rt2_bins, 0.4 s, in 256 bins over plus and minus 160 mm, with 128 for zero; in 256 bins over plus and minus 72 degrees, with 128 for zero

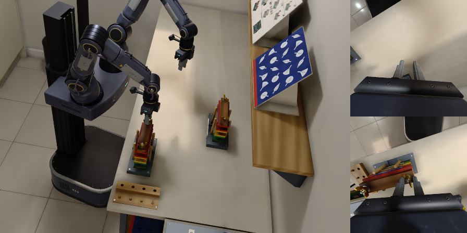R 411 -187 198, 0 0 -100, -6 100 0, 23. L 430 202 242, 0 0 -100, 26 96 0, 24. Base. Camera 822 -1353 1535, -16 67 -72, 92 36 13

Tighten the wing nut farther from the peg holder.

0 128 129 136 128 128 159 202 128 128 128 128 128 128 200 128 128 128
